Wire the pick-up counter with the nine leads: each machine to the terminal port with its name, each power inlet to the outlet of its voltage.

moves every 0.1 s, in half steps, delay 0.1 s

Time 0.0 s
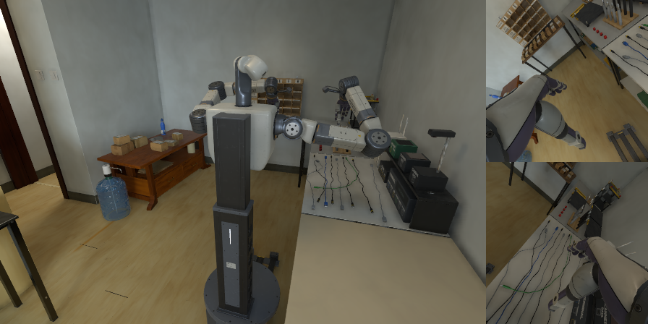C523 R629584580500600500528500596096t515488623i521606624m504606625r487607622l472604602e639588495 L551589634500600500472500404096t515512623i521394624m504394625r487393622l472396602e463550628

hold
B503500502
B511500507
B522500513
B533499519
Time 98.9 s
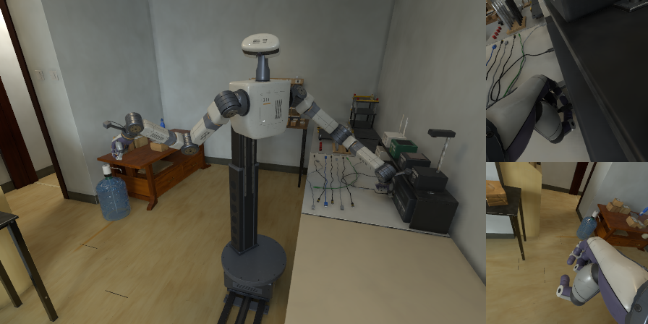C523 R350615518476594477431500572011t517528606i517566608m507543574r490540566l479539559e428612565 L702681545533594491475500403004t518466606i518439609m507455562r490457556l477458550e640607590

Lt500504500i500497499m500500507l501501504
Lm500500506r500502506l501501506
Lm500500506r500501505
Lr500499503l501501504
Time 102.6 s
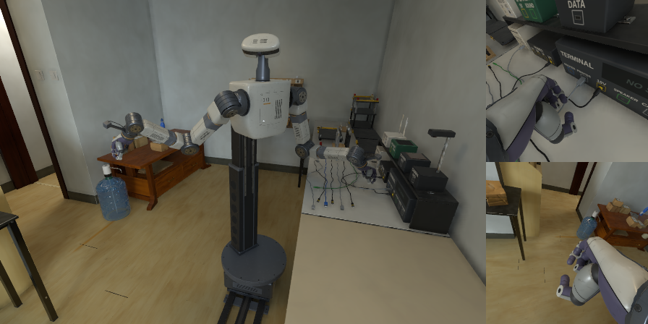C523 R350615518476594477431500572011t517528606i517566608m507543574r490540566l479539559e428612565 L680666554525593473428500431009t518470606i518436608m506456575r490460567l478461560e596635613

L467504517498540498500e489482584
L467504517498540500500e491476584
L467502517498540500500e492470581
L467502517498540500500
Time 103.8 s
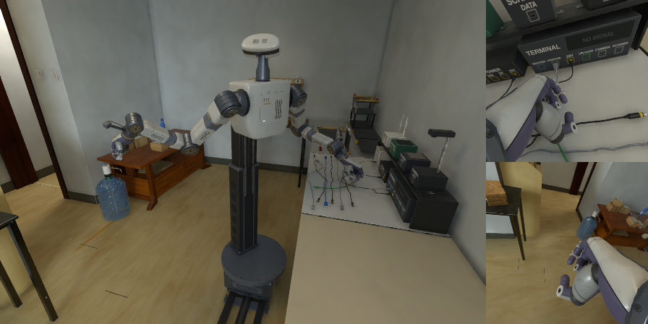C523 R350615518476594477431500572011t517528606i517566608m507543574r490540566l479539559e428612565 L657668564495592461401500513009t518470606i518436608m506456575r490460567l478461560e598610661

L467504517498540502500
L469504517498540502500
L468504515498540500500
L468502515498540500500
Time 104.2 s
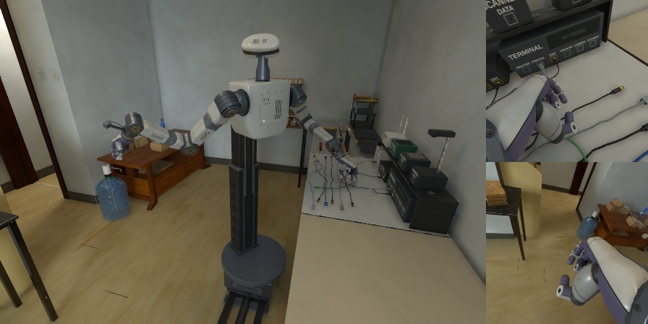C523 R350615518476594477431500572011t517528606i517566608m507543574r490540566l479539559e428612565 L651669567484591462407499538009t518470606i518436608m506456575r490460567l478461560e605598667

L466502515498540502500
L466502515498540502500
L466504513498540502500
L466504513498540502500
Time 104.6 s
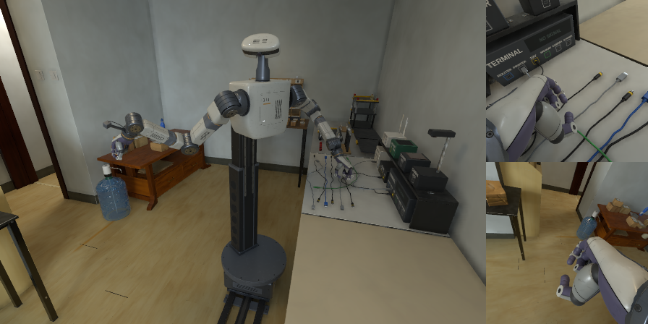C523 R350615518476594477431500572011t517528606i517566608m507543574r490540566l479539559e428612565 L643669570473591467422500562009t518470606i518436608m506456575r490460567l478461560e618582668

L468504515498540502500
L466502515498540502500
L466502513498540502500
L466504513500540502500
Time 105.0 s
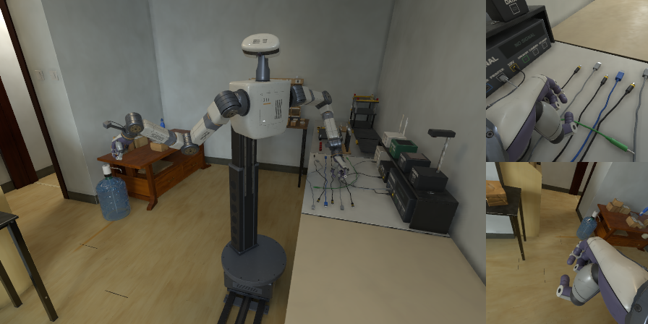C523 R350615518476594477431500572011t517528606i517566608m507543574r490540566l479539559e428612565 L636670573464590475442500582009t518470606i518436608m506456575r490460567l478461560e633568661

L467504511500540502500e544466448
L467502511498540502500e528482466
L468502513498538502500
L466506515500536502500
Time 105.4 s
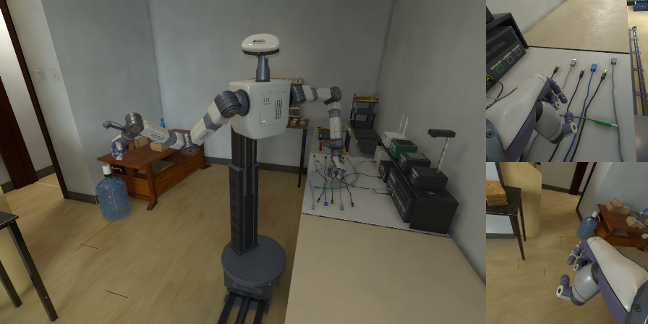C523 R350615518476594477431500572011t517528606i517566608m507543574r490540566l479539559e428612565 L628670576457589487471500596009t518470606i518436608m506456575r490460567l478461560e642561651

L468508513500538502500
L466516513500540502500
L466520513500540502500
L464522514500540502500
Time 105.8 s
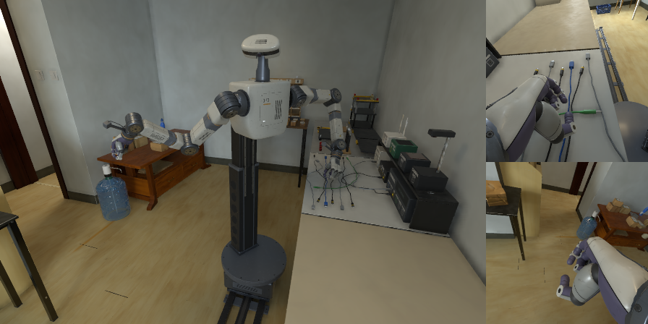C523 R350615518476594477431500572011t517528606i517566608m507543574r490540566l479539559e428612565 L622672579454589497494500600009t518470606i518436608m506456575r490460567l478461560e641565652

L470518512500536502500
L477514509500526502500
L487508505500516500500
hold
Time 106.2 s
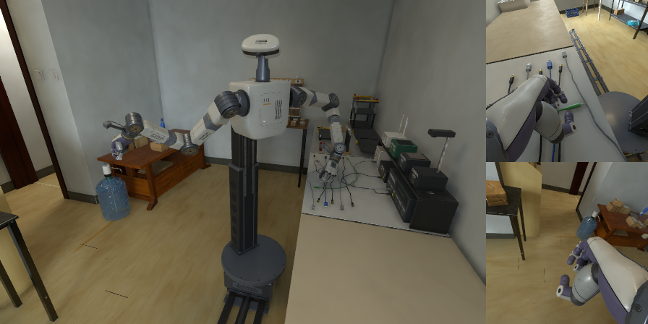C523 R350615518476594477431500572011t517528606i517566608m507543574r490540566l479539559e428612565 L616676582453588509518500598009t518470606i518436608m506456575r490460567l478461560e639572652

hold
L498500498
L495508495
L490518490500502500500
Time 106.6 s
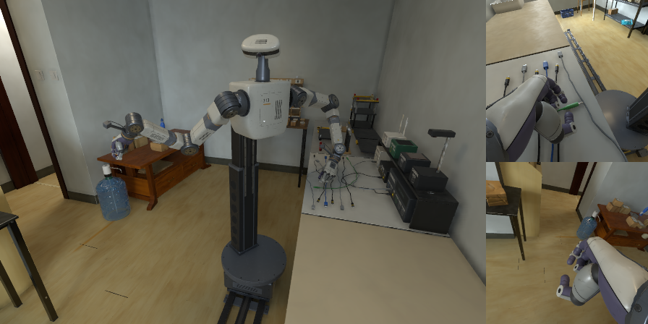C523 R350615518476594477431500572011t517528606i517566608m507543574r490540566l479539559e428612565 L615676582454588510521499598009t518470606i518436608m506456575r490460567l478461560e639574652

L482530483
L480536480498504500500
L484534483
L490528490
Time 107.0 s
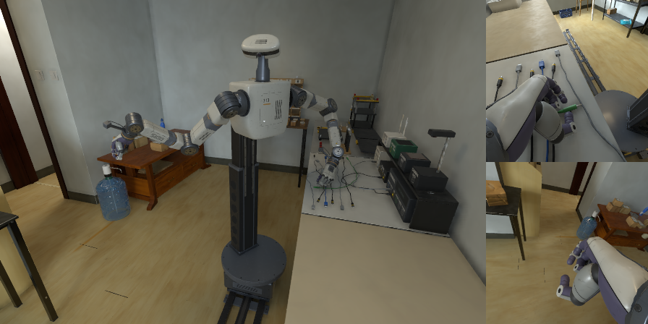C523 R350615518476594477431500572011t517528606i517566608m507543574r490540566l479539559e428612565 L611683579454588511523500597009t518470606i518436608m506456575r490460567l478461560e636583651

L495522497
L498518498
L502512500
L500510500
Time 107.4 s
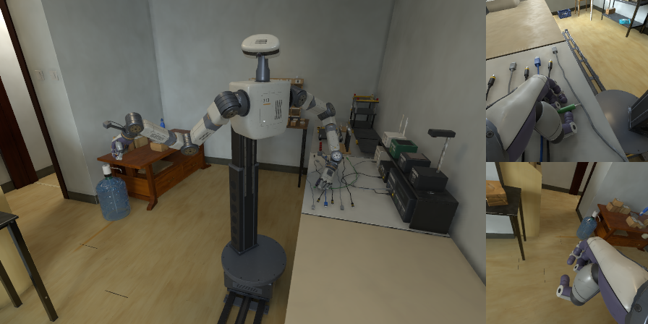C523 R350615518476594477431500572011t517528606i517566608m507543574r490540566l479539559e428612565 L610687578454588510523500597009t518470606i518436608m506456575r490460567l478461560e635587651

hold
L500502500
Lr500500499
hold
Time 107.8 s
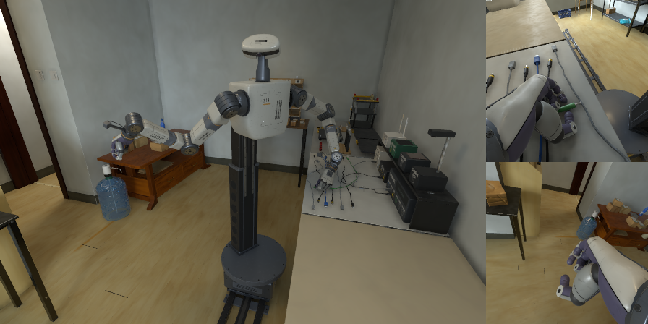C523 R350615518476594477431500572011t517528606i517566608m507543574r490540566l479539559e428612565 L611688578454588510523500597009t518470606i518436608m506456575r490460567l478461560e635588651

hold
hold
L500502502t499495500i500505500
hold
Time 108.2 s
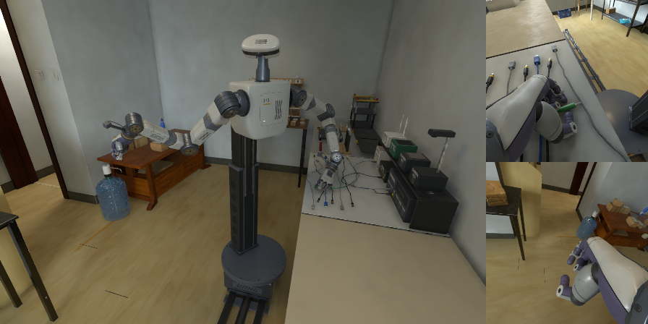C523 R350615518476594477431500572011t517528606i517566608m507543574r490540566l479539559e428612565 L611688578454588510523500597009t518470606i518436608m506456575r490460566l478461560e635588651

Lt500496500i501505500
Lt500498500i501505500
Li501505500
L500502500t499498500i500505500
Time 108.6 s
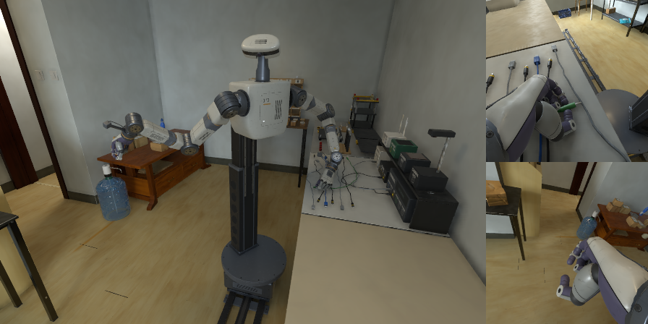C523 R350615518476594477431500572011t517528606i517566608m507543574r490540566l479539559e428612565 L611688578454588510523500597001t518466606i519442608m506456574r490460566l478461560e635588651

Lt500502500i500501499
Lt501488493i502513492m500500498r500500499l501500498
Lt503476484i505523482m500500497r500500497l501500497
Lt504472480i505525479
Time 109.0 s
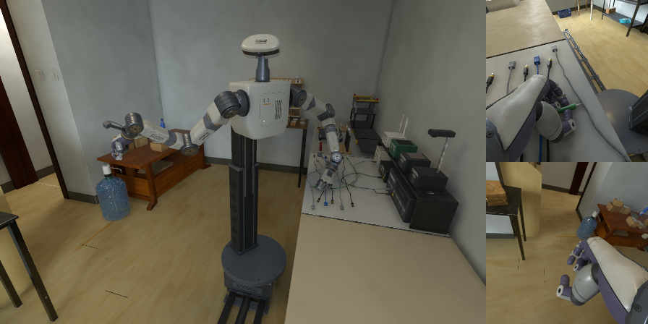C523 R350615518476594477431500572011t517528606i517566608m507543574r490540566l479539559e428612565 L611688578454588510523500597000t518465606i519445607m506456574r490460566l479461560e635588651

Lt505470477i506527475m501500497r500500497l501500497
L500500500t505469475i507529473m501500497r500500497
L500496500t505469474m500500497l501499497
L500486500i508530472m500500497r500500497
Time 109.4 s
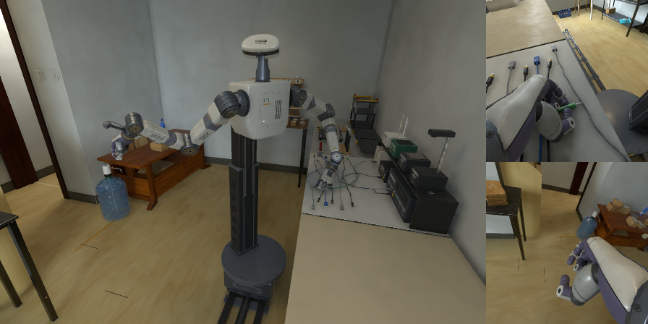C523 R350615518476594477431500572011t517528606i517566608m507543574r490540566l479539559e428612565 L611688578454588510523500597000t518463606i519444608m507456570r490460562l479461556e635588651

L500474500t504473478i507529476m500500497l500500498
L500466498t504477482i506526480m500500497r500499497l500500498
L500466500t503481486i505523484m500500497l500500498
L500478500t502485489i504520487m500500497r500499497l500499498
